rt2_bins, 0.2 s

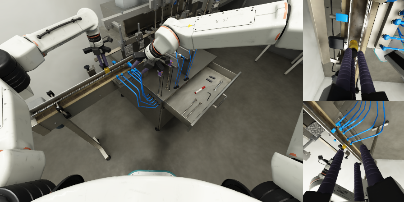R 613 76 1109, 33 52 -79, -44 -66 -61, 50. L 751 310 1011, 0 0 -100, -41 -91 0, 19. Camera 129 3 1513, 57 1 -82, 2 -100 0

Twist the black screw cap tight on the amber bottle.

0 128 128 128 128 128 128 146 128 128 128 127 128 128 186
